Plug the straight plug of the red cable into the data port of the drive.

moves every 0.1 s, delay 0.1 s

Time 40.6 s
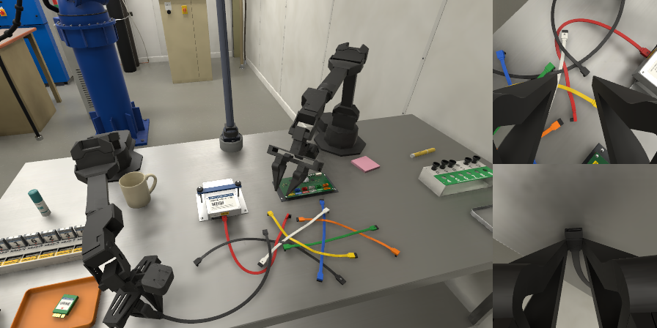C536 R450659322544589488523502597019 L524626385467584457422501562032

hold
hold
R503497505
hold
hold
R503494504
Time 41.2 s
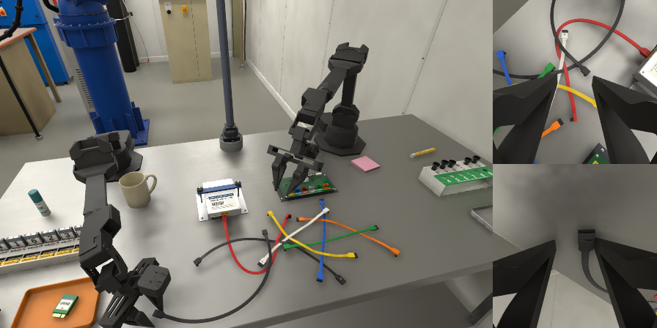C536 R449659321544589486525503597035 L524626385467584457422501562032

R504480503498498500500
R504463503497498500500
R501449510
R497436518498498500500
R492423523
R488418525
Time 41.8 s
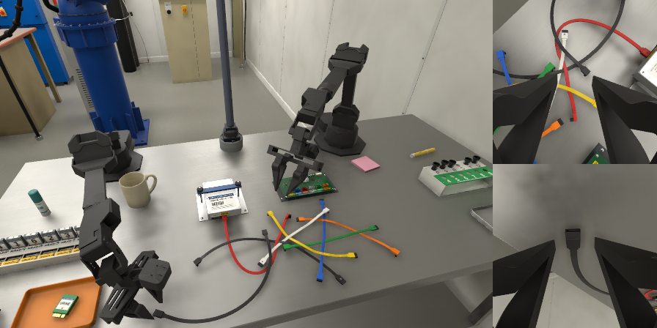C536 R447653326542590490523500597036 L524626385467584457422501562032

R485420527
R484424527
R483430527
R484437526
R487446521
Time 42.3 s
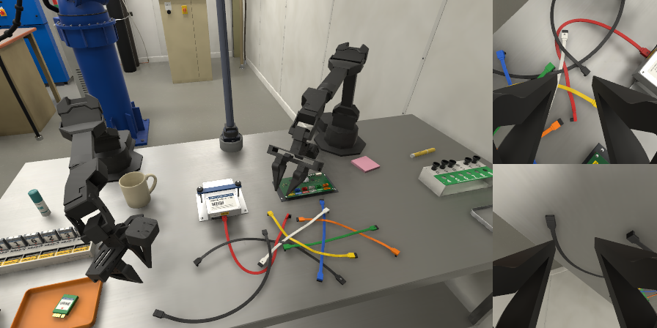C536 R442636337542590491522500597036 L524626385467584457422501562032

R491455515
R494463508
hold
hold
hold
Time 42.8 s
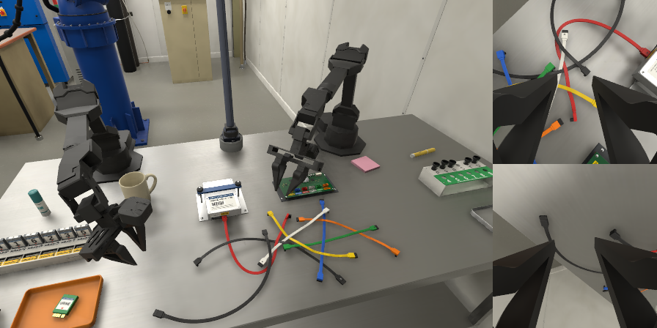C536 R439632341542590491522500597036 L524626385467584457422501562032

hold
hold
hold
hold
hold
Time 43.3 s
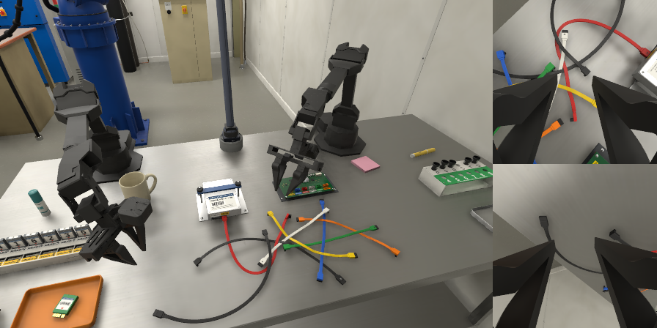C536 R439632341542590491522500597036 L524626385467584457422501562032

hold
hold
